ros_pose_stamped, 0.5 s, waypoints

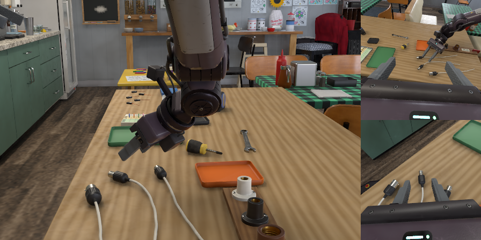R 571 -105 82, 3 76 -65, 100 -3 1, 46. L 457 97 335, 59 -66 -47, -74 -67 0, 110. Camera -12 -623 357, 79 55 -27, 57 -82 -1
right_pose: {position: {x: 0.5711, y: -0.1050, z: 0.0817}, orientation: {x: -0.653, y: -0.633, z: -0.302, w: 0.287}}
right_gripper: {position: 0.0457}
left_pose: {position: {x: 0.4569, y: 0.0974, z: 0.3348}, orientation: {x: 0.782, y: -0.349, z: 0.472, w: 0.209}}
left_gripper: {position: 0.1100}

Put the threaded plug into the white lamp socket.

right_pose: {position: {x: 0.5732, y: -0.0650, z: 0.0178}, orientation: {x: -0.643, y: -0.639, z: -0.300, w: 0.297}}
left_pose: {position: {x: 0.4562, y: 0.0972, z: 0.3351}, orientation: {x: 0.781, y: -0.349, z: 0.473, w: 0.209}}
